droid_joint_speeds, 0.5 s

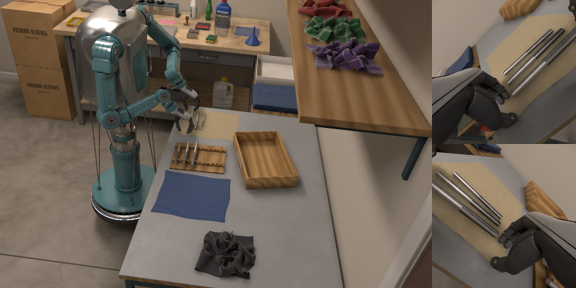R joints 0 14 -38 117 -17 -75 41, 368 -98 816, 2 0 -100, 100 0 2, 30, tips 15 24 124, 21 69 125, 4 69 126. L joints 37 38 -82 119 -1 -81 84, 364 119 815, 1 0 -100, -100 -1 -1, 30, tips 15 -24 124, 22 -70 125, 4 -69 125. Torso joints 365. Base. Camera 683 -1730 1960, -7 80 -59, 99 13 6

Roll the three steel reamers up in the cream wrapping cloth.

[0.03, -0.01, 0.01, -0.03, 0.02, 0.00, -0.01, 0.88, -0.001, 0.016, 0.000, 0.000, -0.020, 0.000, 0.000, -0.022, 0.001, 0.05, 0.00, -0.03, -0.03, 0.04, 0.02, 0.01, 0.86, -0.001, -0.017, 0.000, 0.000, 0.020, 0.000, 0.000, 0.020, 0.000, -0.001, 0.000, 0.000, 0.000]
